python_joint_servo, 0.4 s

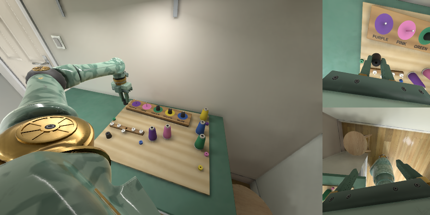R joints 105 74 -87 125 -124 119 -128, 388 -326 220, 0 0 -100, -65 -76 1, 110. L joints 77 93 -77 79 124 -99 42, 358 649 132, -1 -2 -100, 44 -90 1, 25. Torso joints 299. Base. Head 48 39. Camera 139 64 546, 52 58 -63, 74 -67 0
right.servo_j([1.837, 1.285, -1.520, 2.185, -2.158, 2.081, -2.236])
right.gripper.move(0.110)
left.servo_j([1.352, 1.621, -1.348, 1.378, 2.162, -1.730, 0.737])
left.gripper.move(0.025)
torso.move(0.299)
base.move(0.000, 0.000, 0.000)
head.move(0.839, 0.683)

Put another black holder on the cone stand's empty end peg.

left.servo_j([1.417, 1.262, -1.264, 0.819, 2.079, -1.843, 0.580])
left.gripper.move(0.000)
head.move(0.837, 0.684)
